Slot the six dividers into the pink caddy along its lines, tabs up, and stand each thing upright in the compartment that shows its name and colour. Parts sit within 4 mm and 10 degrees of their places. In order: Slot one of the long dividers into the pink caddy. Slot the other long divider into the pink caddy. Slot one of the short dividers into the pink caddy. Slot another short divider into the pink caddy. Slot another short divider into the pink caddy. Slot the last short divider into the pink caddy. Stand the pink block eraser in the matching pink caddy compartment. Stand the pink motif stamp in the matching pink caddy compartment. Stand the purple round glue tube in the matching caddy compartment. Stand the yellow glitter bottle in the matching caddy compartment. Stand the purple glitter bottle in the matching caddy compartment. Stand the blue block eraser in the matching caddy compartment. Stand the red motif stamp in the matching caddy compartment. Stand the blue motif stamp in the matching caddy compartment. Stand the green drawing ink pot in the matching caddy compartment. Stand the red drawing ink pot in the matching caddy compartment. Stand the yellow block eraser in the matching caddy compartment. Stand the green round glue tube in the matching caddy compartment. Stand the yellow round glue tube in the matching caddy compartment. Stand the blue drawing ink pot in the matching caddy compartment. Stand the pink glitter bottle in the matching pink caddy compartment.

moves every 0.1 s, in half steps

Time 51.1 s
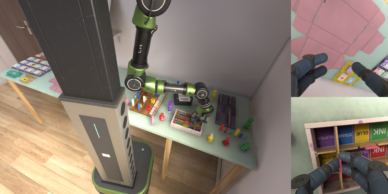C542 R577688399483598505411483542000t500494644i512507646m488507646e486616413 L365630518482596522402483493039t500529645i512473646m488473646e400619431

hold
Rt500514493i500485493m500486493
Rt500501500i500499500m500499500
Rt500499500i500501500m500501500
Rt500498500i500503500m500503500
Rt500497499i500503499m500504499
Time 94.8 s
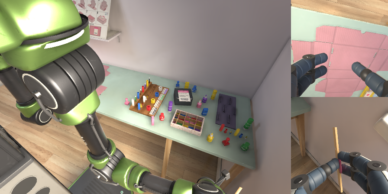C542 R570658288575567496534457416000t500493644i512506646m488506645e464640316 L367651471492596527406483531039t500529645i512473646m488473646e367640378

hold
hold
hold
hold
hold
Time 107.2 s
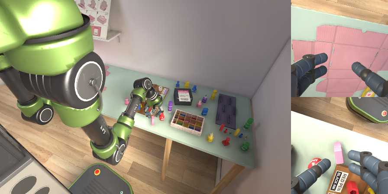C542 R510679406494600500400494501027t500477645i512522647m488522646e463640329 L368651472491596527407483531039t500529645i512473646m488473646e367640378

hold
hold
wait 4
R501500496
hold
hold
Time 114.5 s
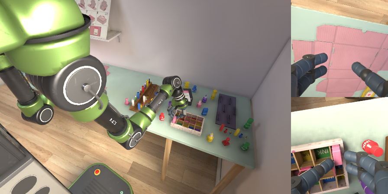C542 R543677404491599505412489547019t500481644i512517646m488518646e478635343 L368651472491596527407483531039t500529645i512473646m488473646e366640378

R412448555500454500500i500504501m500503501
R390458568500444500500
R380470575500438500500
R374476578500436500500i500501500
R374480578500434500500
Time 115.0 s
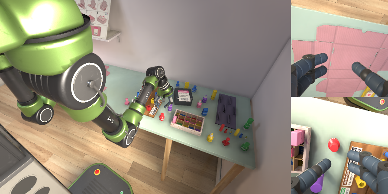C542 R521668417490600501401490510026t500478645i512521647m488521647e472635345 L368651472491596527407483531039t500529645i512473646m488473646e366640378

R372482578500434500500
R374482578502434500500
R373482580502434500500
R373482580502436500500
R372482578500436500500
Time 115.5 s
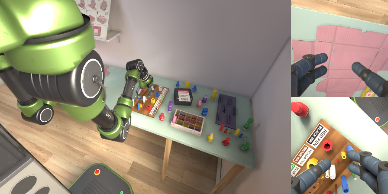C542 R495665434492600497407491463026t500478645i512522647m488521647e465634350 L368651472491596527407483531039t500529645i512473646m488473646e367640378

R374492576500438502500
R378504575500440502500
R388536568500446502500
R405566559502456502500
R433590540502470500500
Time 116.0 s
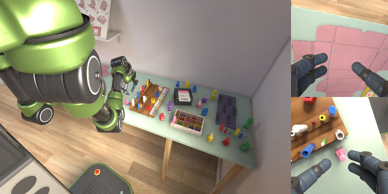C542 R470668450494600493430491429026t500478645i512522647m488521647e459632357 L367651472491596527407483531039t500529645i512473646m488473646e367640378

R460592521502482502500
R483568508
hold
hold
hold
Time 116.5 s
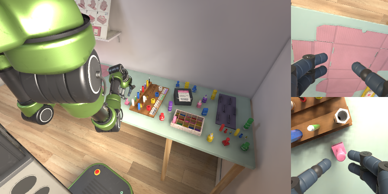C542 R465681453494600493436491424027t500478645i512522647m488521647e458632357 L367651472491596527407483531039t500529645i512473646m488473646e366640378

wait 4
R502498498
hold
hold
R501508496500506500500
R501518494500510500500
R501526494
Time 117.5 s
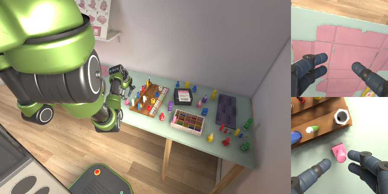C542 R466682453494600493434491425027t500478645i512522647m488521647e458632357 L367651472491596527407483531039t500529645i512473646m488473646e366640378

R501524494
R501516496
R500508498
hold
Rt500503500i500496500m500495500
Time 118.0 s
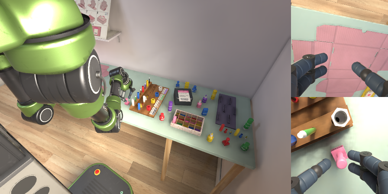C542 R466686452494600493433491427027t500478645i512522647m488521647e458632357 L367651472491596527407483531039t500529645i512473646m488473646e366640378

Rt500504500i500495500
Rt500504500i500495500m500495500
Rt500504500i500495500m500495500
Rt500504500i500495500m500496500
Rt500502500i500499500m500499500
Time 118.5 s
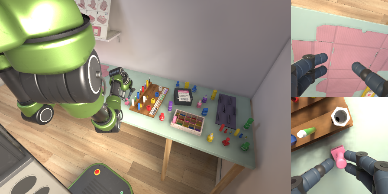C542 R466686452494600493433491427014t500483645i512515647m488514647e458632357 L367651472491596527407483531039t500529645i512473646m488473646e366640378

Rt500506498i500494498m500494498
Rt500502501i500499500m500499500
Rt500503499i500496499m500496499
Rt500508497i500493498m500493498
R502496498t500510495i500491496m500491496
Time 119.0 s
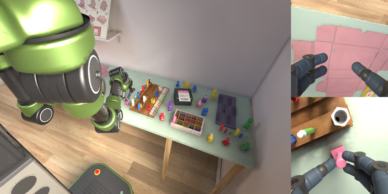C542 R466686452494600493433491427008t500486645i512512646m488512646e458632357 L367651472491596527407483531039t500529645i512473646m488473646e366640378

R502484498t500507496i500493497m500494497
R502470498t500506498i500494498m500494498
R500458498
R500456498t500509497i500492498m500493498
R500468498
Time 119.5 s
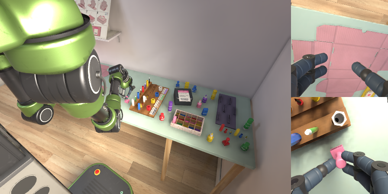C542 R466680452494600493433491427007t500487644i512511646m488511646e458632357 L367651472491596527407483531039t500529645i512473646m488473646e366640378

Rt500508497i500493498m500494498
Rt500506498i500495498m500495498
Rt500504499i500496498m500496499
Rt500503499i500497498m500497499
Rt500502499i500498499m500498499
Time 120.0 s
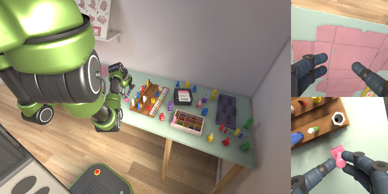C542 R466678453494600493433491427008t500486645i512512646m488511646e458632357 L367651472491596527407483531039t500529645i512473646m488473646e366640378

R501482496t500501500i500499500m500499500
R501456496
R509422494500504500500t500503499i500497499m500498499
R520390487500508500500i500497499
R546384475500518498500t500502499i500498499m500499499
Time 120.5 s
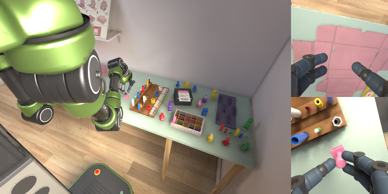C542 R467668452494600494431491428009t500486645i512512647m488511646e458631359 L367651472491596527407483531039t500529645i512473646m488473646e366640378

R575396460500532498500t500501500
R603428448498542500500
R624462439498550500500t500503499m500498499
R633492435498556500500i500498499
R636508432498558498500
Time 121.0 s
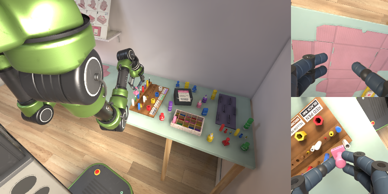C542 R487654442492600495413491451009t500486645i512512646m488512646e464631358 L367651472491596527407483531039t500529645i512473646m488473646e366640378

R636514432498558498500i500497499
R636516432498558498500t500504499m500497500
R636516432498558498500i500496499m500497499
R636518432498560498500t500504498
R636516432498560498500t500503499i500497499
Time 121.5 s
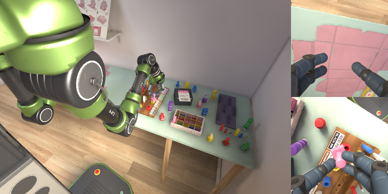C542 R516657428490600498401490491008t500486645i512512646m488511646e473632354 L367651472491596527407483531039t500529645i512473646m488473646e366640378

R634516433500558498500t500502499i500498499m500498499
R634516433500558498500
R634516433500558498500m500499500
R636516432498556500500t500503499i500497499m500498500
R636516432498556500500t500504499
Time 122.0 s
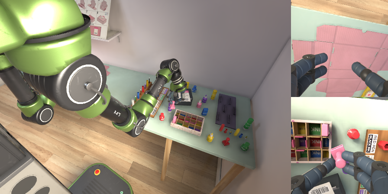C542 R544661415490599501406490533009t500486645i512512646m488512647e484629353 L368651472491596527407483531039t500529645i512473646m488473646e367640378

R634524433498554500500m500497499
R630532433498552498500
R614544443500546498500t500502499m500498499
R588556455500534498500i500498499m500499499
R555552471500522498500t500501500i500499500m500499500
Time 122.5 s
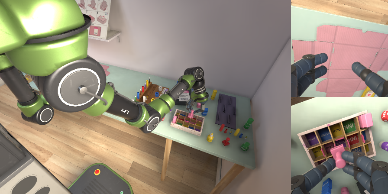C542 R570669403490599504423490563009t500486645i512512646m488512646e498623354 L368651472491596527407483531039t500529645i512473646m488473646e366640378

R525534484
Rt500503499i500497499m500498499
Ri500497499m500498499
Rt500502499i500498499m500499499
hold
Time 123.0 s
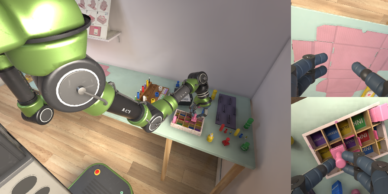C542 R573673401491600504426491567009t500486645i512512647m488512646e500622354 L368651472491596527407483531039t500529645i512473646m488473646e366640378

Rt500501500m500499500
Rt500502499
Rt500503499i500497499m500498499
R498498500
Rm500498499
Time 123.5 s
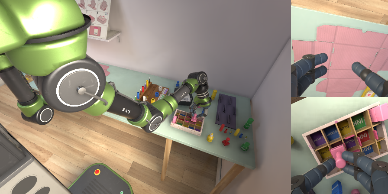C542 R573673401491600504426491567009t500486645i512512646m488512646e500622354 L368651472491596527407483531039t500529645i512473646m488473646e366640378

hold
R498498498t500504499m500498500
hold
Rm500497499
Rt500502499m500498499
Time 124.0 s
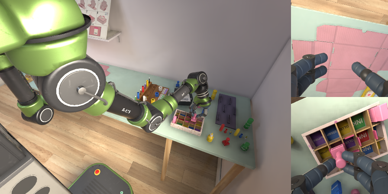C542 R573673401491600504426491567008t500487645i512512646m488512647e500622354 L368651472491596527407483531039t500529645i512473646m488473646e366640378

R498498498500502498500t500501499i500498499
R498500498499502496500m500499500
R498512498i500499500
R498526498t500504499i500497499m500498499
R498538498t500506498i500496498m500496498
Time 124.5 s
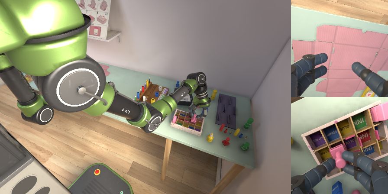C542 R573675401493600503427492568009t500486645i512512646m488512647e499623354 L368651472491596527407483531039t500529645i512473646m488473646e366640378

R498544498t500505498i500495498
R498540498
R498532498i500496499
R500520500502500498500i500495499m500496499
R500512500t500506498
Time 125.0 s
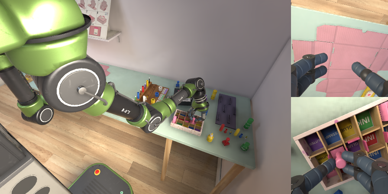C542 R573683401493600504427492568008t500487644i512512646m488511646e499623354 L368651472491596527407483531039t500529645i512473646m488473646e366640378

R500506498i500494498m500495499
Rt500505498i500495498
Rt500504499m500496499
Ri500497499m500498499
Rt500503499
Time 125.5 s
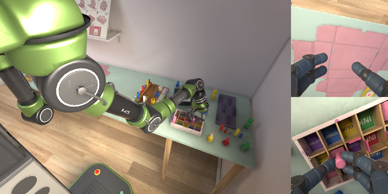C542 R573684401494600504427493568008t500486645i512511646m488511646e499623354 L368651472491596527407483531039t500529645i512473646m488473646e366640378

Rt500503499i500498499m500499499
Rt500501500i500499500m500499500
Rt500501500i500499500m500499500
Rt500498500i500501500m500501500
Rt500497500i500503500m500503500
Rt500496500i500504500m500504500
Ri500504500m500504500
Rt500496500
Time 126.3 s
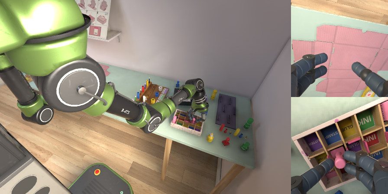C542 R573684401494600504427493568016t500483645i512516647m488515646e499623354 L368651472491596527407483531039t500529645i512473646m488473646e367640378

hold
Rt500497500
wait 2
R498476500
R495454503t500493501i500506500m500507500
R478434519500494500500i500508500m500509500
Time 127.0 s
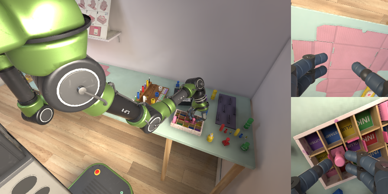C542 R573681401494600504427493568022t500479645i512518647m488517646e499623354 L368651472491596527407483531039t500529645i512473646m488473646e366640378

R457430536500488500500i500508500
R430440563500482500500
R413454579500478498500
R411470580500478498500
R420482574502478498500
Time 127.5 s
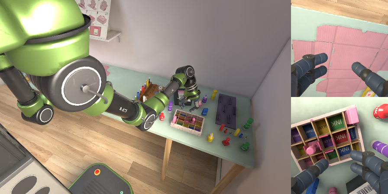C542 R560670414494600503419494558034t500474645i512525647m488525647e493624357 L368651472491596527407483531039t500529645i512473646m488473646e366640378

R418490574502478500500
R413496579502476500500
R417508576500478500500
R430520563500482500500
R456518539
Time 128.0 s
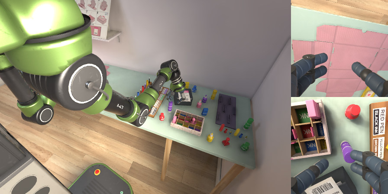C542 R544670429495600502411494545035t500474645i512526647m488525647e486624363 L368651472491596527407483531039t500529645i512473646m488473646e366640378

R477512517502494500500
hold
R500500498
hold
hold
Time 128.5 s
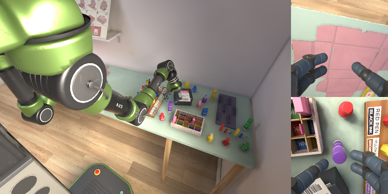C542 R541672432495600503410494543035t500474645i512526647m488525647e484624363 L368651472491596527407483531039t500529645i512473646m488473646e366640378

hold
R499510496
R499520494
R499526494
R499524496
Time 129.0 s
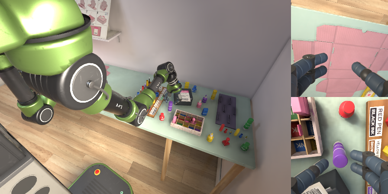C542 R541675431495600503410494543035t500474645i512526647m488525647e484625363 L368651472491596527407483531039t500529645i512473646m488473646e366640378

hold
R498508498
hold
Rt500504500i500496500m500496500
Ri500495500m500495500
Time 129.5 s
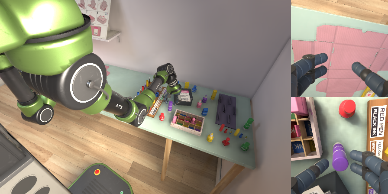C542 R541677431495600503410494543031t500475645i512524647m488524647e484625362 L368651472491596527407483531039t500529645i512473646m488473646e366640378

Rt500505500i500495500
Rt500505500i500495500m500495500
Rt500505500i500495500m500496500
Rt500507497i500494498m500494498
Rt500502500i500498500m500498500
